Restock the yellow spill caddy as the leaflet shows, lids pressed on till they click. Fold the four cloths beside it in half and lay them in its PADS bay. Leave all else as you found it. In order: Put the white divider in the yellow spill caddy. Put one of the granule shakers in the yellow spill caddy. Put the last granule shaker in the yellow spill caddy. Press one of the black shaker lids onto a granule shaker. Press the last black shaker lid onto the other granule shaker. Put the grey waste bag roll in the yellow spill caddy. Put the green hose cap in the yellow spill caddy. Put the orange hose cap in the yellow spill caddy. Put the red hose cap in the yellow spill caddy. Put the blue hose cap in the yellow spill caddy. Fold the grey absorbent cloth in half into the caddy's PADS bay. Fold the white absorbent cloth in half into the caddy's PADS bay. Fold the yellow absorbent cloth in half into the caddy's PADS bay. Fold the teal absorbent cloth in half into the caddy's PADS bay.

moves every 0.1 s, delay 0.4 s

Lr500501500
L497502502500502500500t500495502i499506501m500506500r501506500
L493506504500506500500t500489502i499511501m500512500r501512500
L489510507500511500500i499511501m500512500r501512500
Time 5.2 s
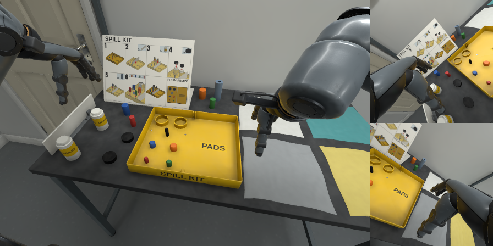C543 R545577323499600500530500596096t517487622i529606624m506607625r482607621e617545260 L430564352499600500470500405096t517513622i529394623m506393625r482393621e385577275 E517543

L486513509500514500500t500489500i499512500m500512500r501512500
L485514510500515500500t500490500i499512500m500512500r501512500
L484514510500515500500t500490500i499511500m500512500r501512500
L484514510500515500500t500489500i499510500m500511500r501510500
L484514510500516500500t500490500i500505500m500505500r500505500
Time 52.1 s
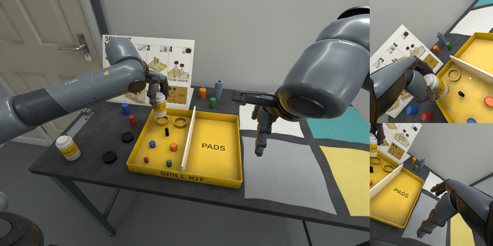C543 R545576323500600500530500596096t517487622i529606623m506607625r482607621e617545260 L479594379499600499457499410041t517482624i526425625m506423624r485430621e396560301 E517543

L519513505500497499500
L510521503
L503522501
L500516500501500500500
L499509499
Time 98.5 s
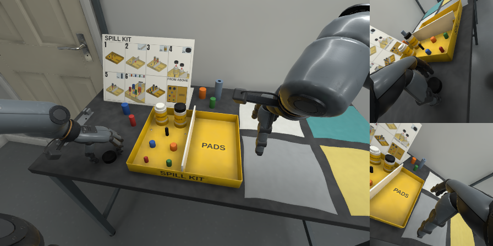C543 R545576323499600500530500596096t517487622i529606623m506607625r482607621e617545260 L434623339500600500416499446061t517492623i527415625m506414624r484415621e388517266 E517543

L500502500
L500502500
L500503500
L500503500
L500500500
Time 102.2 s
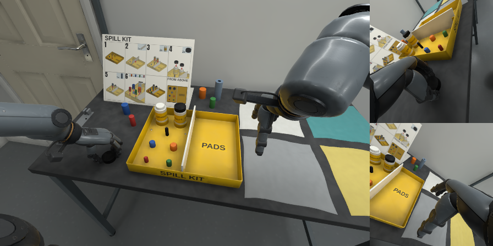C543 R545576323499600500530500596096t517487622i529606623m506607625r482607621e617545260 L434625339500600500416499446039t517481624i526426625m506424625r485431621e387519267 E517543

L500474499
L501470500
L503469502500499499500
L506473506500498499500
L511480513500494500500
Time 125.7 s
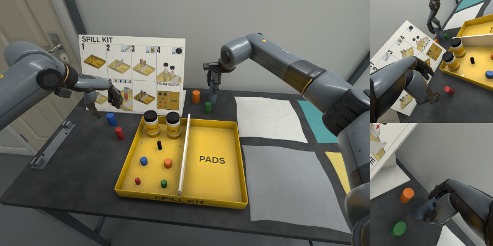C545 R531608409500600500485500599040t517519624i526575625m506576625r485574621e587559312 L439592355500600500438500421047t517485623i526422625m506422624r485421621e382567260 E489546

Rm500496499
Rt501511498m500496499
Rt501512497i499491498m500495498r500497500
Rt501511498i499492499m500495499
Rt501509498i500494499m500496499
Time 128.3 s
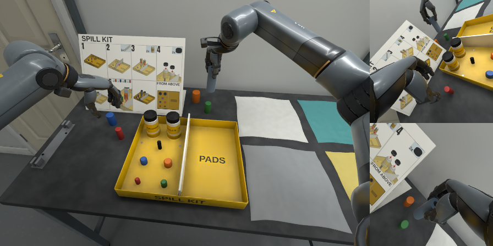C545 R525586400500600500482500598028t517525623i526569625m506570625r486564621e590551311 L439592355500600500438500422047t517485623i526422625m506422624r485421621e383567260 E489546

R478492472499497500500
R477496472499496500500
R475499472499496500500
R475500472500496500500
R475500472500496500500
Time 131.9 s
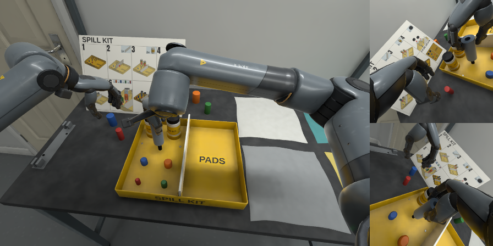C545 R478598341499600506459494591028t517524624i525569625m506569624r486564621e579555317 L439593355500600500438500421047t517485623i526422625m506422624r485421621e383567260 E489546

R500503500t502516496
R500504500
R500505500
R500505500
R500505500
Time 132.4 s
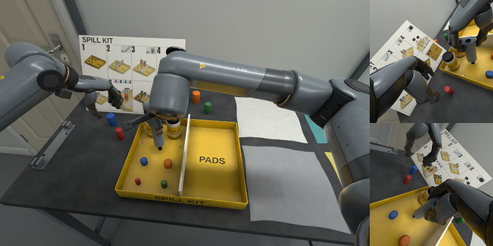C545 R478599341499600505459495591028t516524623i525568624m506569624r486564621e579556316 L439593355500600500438500422047t517485623i526422625m506422624r485421621e383567260 E489546

R500505499
R500504499
R500504500
R500505500
R500505500
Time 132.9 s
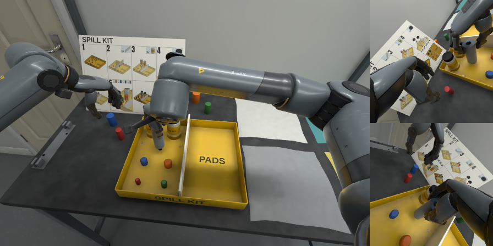C545 R478602341499600506459495591028t517524623i525568624m506569624r486564621e579557316 L439593355500600500438500422047t517485623i526422625m506422624r485421621e383567260 E489546

R500504500
R500504500
R500505500
R500505500
R501504500
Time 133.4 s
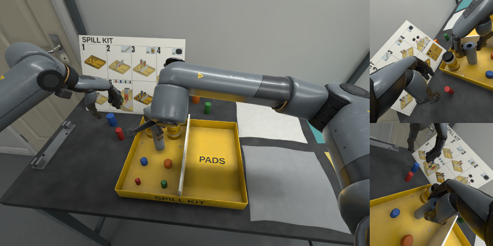C545 R478605341499600506459495591028t517524623i525568624m506569624r486564621e579558316 L439593355500600500438500422047t517485623i526422625m506422624r485421621e383567260 E489546

R501504500
R500505500
R500505499
R500499500
R500499500
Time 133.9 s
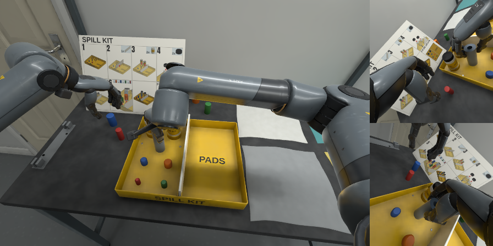C545 R478608341499600505459495591028t517524623i525568624m506569624r486564621e579559316 L439593355500600500438500422047t517485623i526422625m506422624r485421621e383567260 E489546

hold
hold
hold
hold
Rt502510498i500494499m500495499
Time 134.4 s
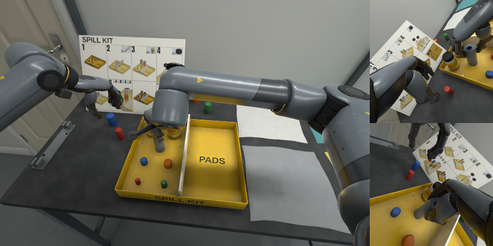C545 R478608341499600505459495591028t517525623i526569625m506570624r486564621e579559316 L439593355500600500438500421047t517485623i526422625m506422624r485421621e383567260 E489546

Rt501503500i500498500m500499500
Rt500499500i500501500m500501500r500501500
Rt500499500i500501500m500501500r500502500
Rt500498500i500502500m500502500r500503500
Rt500498500i500502500m500503500r500503500
Rt500494500i501506500m500506500r499508500
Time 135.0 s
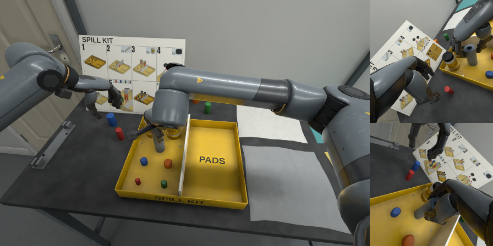C545 R478608341499600506459495591030t517524624i526569625m506570624r486564621e579559316 L439593355500600500438500422047t517485623i526422625m506422624r485421621e383567260 E489546

R500500499r499511500
Rm500502500
Rr500504500
hold
hold
R500499500
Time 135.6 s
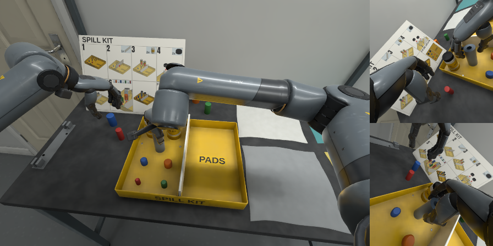C545 R478608341499600506459494591041t517518624i526575625m506577624r485573621e579559316 L439593355500600500438500422047t517485623i526422625m506422624r485421621e383567260 E489546

R500491500t500499500i500502500m500502500r500502500
R500481500
R500472500i500501500
R501467501t500499500
R507473506500502500500
R513482512500504500500
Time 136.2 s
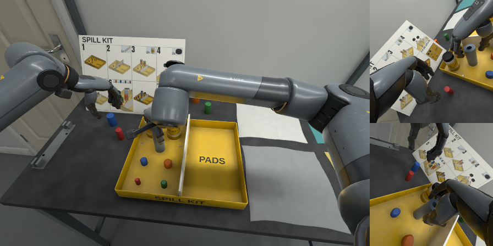C545 R478605341499600506459494591045t517516624i526578625m506577624r485578621e579559316 L439593355500600500438500422047t517485623i526422625m506422624r485421621e382567260 E489546

R520492519499506500500
R525499524499507500500
R526502526499508500500
R526501526499508500500
R526501526499508500500
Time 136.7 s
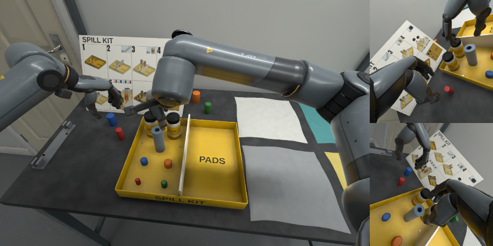C545 R482592345499600506462494593046t517515624i526578625m506578624r485579621e581552316 L439593355500600500438500422047t517485623i526422625m506422624r485421621e383567260 E489546

R526501526499508500500
R526501526499508500500
R526502525499508500500
R526502526499508500500
R526501526499508500500
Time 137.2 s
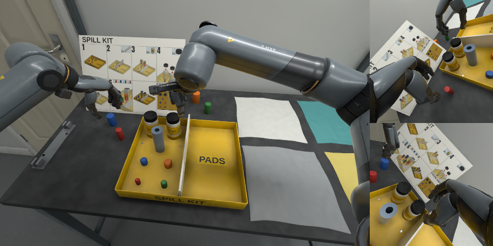C545 R496592359500600503477497597046t517515624i526578625m506578624r485579621e589551312 L439593355500600500438500422047t517485623i526422625m506422624r485421621e383567260 E489546

R526501526500508500500
R526502525500508500500
R524505525499507500500
R521510524499506500500
R516517523
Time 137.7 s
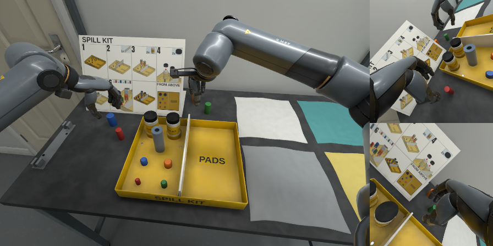C545 R510593374500600501492499600046t517515624i526578625m506578624r485579621e593550309 L439593355500600500438500421047t517485623i526422625m506422624r485421621e382567260 E489546

R512524522
R508528518
R506529512e498515500
R503524505
R500516501
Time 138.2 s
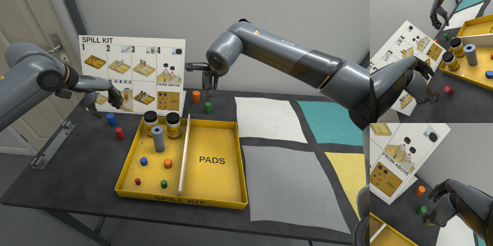C545 R522599387500600500502500600046t517515624i526578625m506578624r485579621e594552309 L439593355500600500438500421047t517485623i526422625m506422624r485421621e382567260 E489546

R500508500
hold
hold
hold
R500506499t500502500i500499500r500497500
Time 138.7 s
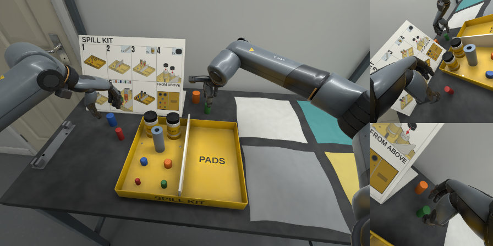C545 R524612392500600500502500600046t517515624i526578625m506578624r485579621e592558309 L439593355500600500438500421047t517485623i526422625m506422624r485421621e382567260 E488546

R500513499t501507500i500496500m500498500
R500517499t500502500i500499500m500499500
R500515499t500507499i500496499m500497500
R500509499t500498500i500500499m500499500
Rt500498500i500501500m500499500
Ri500501500
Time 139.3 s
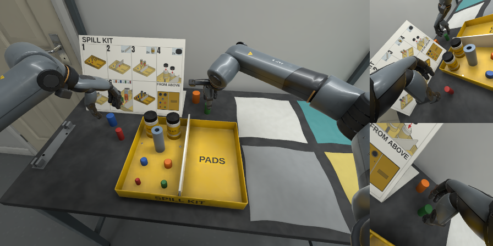C545 R524615392500600500502500600044t517517624i526577625m506578624r485577621e592559309 L439593355500600500438500422047t517485623i526422625m506422624r485421621e383567260 E489546

hold
Rt500503500i500498500m500497500r500497500
Rt500509500i499493500m500492500r501491500
Rt500511500i499489500m500489500r501489500
Rt500502500i500499500m500499500r500496500
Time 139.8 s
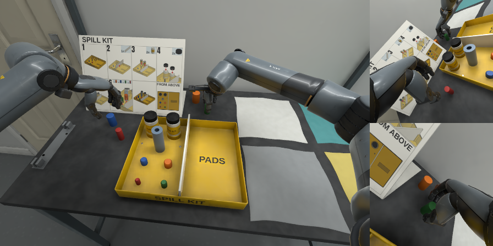C545 R524619391500600500502500600041t517518624i526576624m506576624r485576621e592561309 L439593355500600500438500422047t517485623i526422625m506422624r485421621e383567260 E489546

Rt501507499i500497500m500499500r500496500
Rt500503500i500497500m500497500
Rt500503500i500498500m500497500
Rt500507498i500495499m500496499r500497499
Rt501509497
Rr500498500
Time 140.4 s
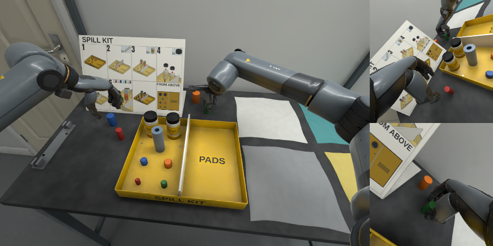C545 R524619391500600500502500600026t517526623i526569624m506569625r486567621e592561309 L439593355500600500438500422047t517485623i526422625m506422624r485421621e382567260 E489546

Rt501508498i500494499m500496499r500497500
Rt501508498r500498500
hold
Rt501510498i500494499m500496499
Rr500499500
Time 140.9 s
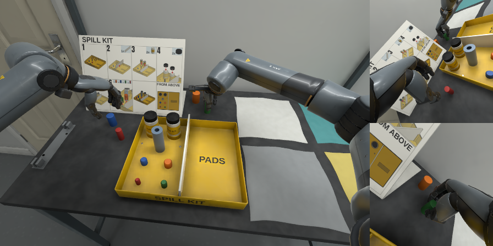C545 R524619391500600500502500600019t517531623i525566624m506566624r486563621e592561309 L439593355500600500438500422047t517485623i526422625m506422624r485421621e382567260 E489546

Rt501511497i499493498m500495499
Rt501512497i499492498r500499500
Rr500499500
Rm500494498
Rt502513496
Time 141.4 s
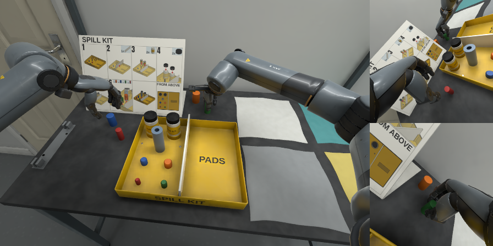C545 R524619391500600500502500600018t517530623i525565625m506566625r486560621e592561309 L439593355500600500438500422047t517485623i526422625m506422624r485421621e382567260 E489546

R500499500
R500490500t502514496
R500479500i499492498
R500469499
R500463498
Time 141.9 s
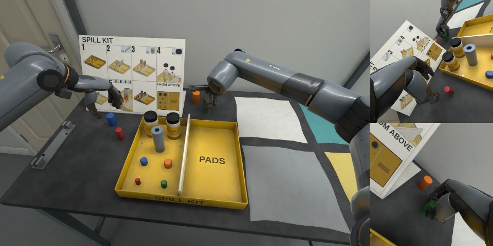C545 R524619391500600500502500600018t517530623i525565625m506565625r486559621e592560309 L439593355500600500438500422047t517485623i526422625m506422624r485421621e382567260 E489546

R499463496
R498468491
R498478481500502500500
R497487470500503500500
R496492464500503500500
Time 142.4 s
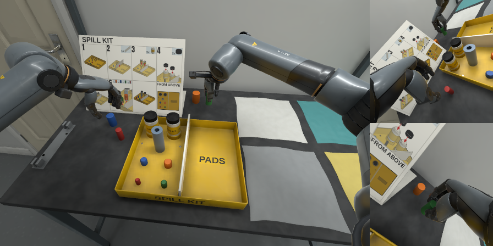C545 R524605391500600500502500600018t517531623i525565625m506565625r486559621e593556309 L439593355500600500438500422047t517485623i526422625m506422624r485421621e382567260 E489546

R496494462499502500500
R495495462499502499500
R493496462499502499500
R491498462
R490499462
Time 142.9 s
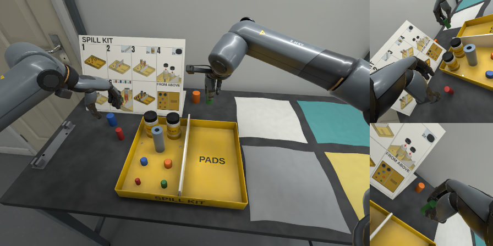C545 R522595377500600501506499600018t517531623i525565625m506565625r486559621e598550306 L439593355500600500438500422047t517485623i526422625m506422624r485421621e382567260 E489546

R489500463
R489500463500500500500
R489500462
R489500462
R489501463
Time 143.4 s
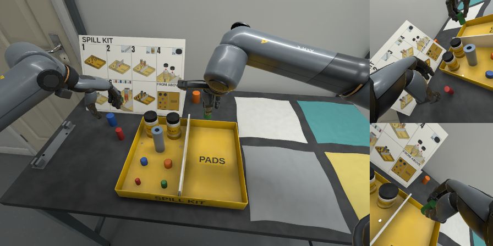C545 R518594356500600500508500600018t517531623i525565625m506565625r486559621e602547302 L439593355500600500438500422047t517485623i526422625m506422624r485421621e383567260 E489546

R489500463t503514496i499491497
R489500463e489506510
R488500463
R483500467
R477500472e468494521
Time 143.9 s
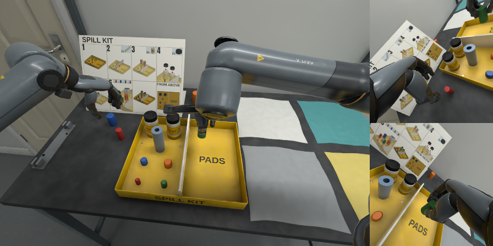C545 R512594335500600501508499600018t517531623i525565625m506565625r486559621e600547304 L439593355500600500438500422047t517485623i526422625m506422624r485421621e382567260 E489546

R471500478e459485523
R466500481e454481521
R464500483e453480518
R466500484e454481513
R473508487e462484508
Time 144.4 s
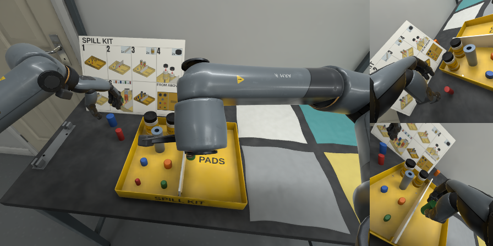C545 R502595317500600500508500600018t517530623i525565624m506565625r486559621e589549312 L439593355500600500438500421047t517485623i526422625m506422624r485421621e382568260 E488546

R482519490e472490504
R491528496e483493502
R498533500e490500501
R500527501e494506501
R501518500
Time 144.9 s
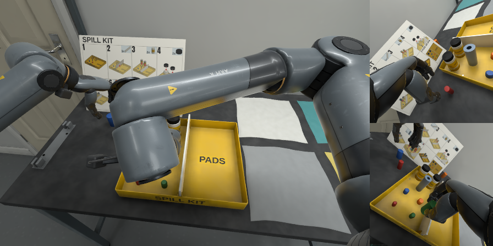C545 R486597308501600500508500600018t517530623i525565624m506565625r486559621e565538320 L439593355500600500438500422047t517485623i526422625m506422624r485421621e383567260 E489546

R500509499
hold
hold
hold
R501500500501500500500
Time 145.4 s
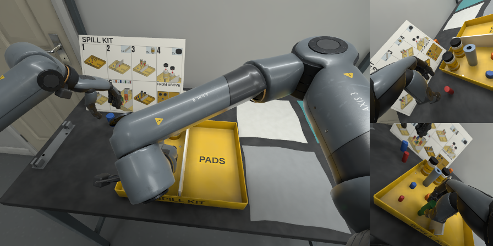C545 R484610308500600500508500600018t517530623i525565624m506565625r486559621e559538321 L439593355500600500438500422047t517485623i526422625m506422624r485421621e383567260 E489546

R501500498503500500500
R500500497505500500500
R499500497505500500500e487494499
R499501497505500499500e487490500
R500501497505500499500e486490499
R500501497504500499500e488491499
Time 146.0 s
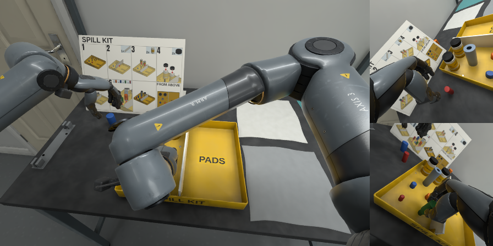C545 R484611307500600503508497600018t517530623i525565624m506565625r486559621e558539321 L439593355500600500438500421047t517485623i526422625m506422624r485421621e382567260 E489546

R500502498e492492499
R500503500e495493499
R500503500e494493498
R500503500e497495499
R500503500e497499499
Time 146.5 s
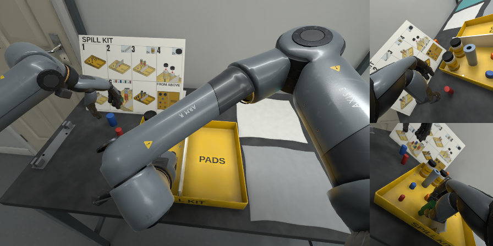C545 R484611306502599511508489599018t517530623i525565624m506565625r486559621e551535321 L439593355500600500438500421047t517485623i526422625m506422624r485421621e383567260 E489546

R500503500
R500503500
R500504500
R500504500
R500503499
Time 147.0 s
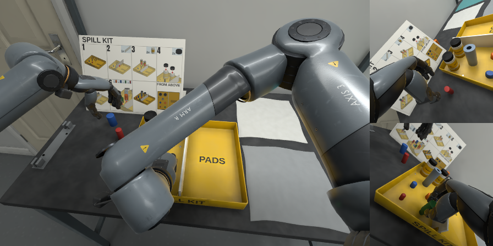C545 R484613306502599511508489599018t517530623i525565624m506565625r486559621e549532320 L439593355500600500438500422047t517485623i526422625m506422624r485421621e383567260 E489546

R500503499
R500503500
R500503500
R500503499
R500503499
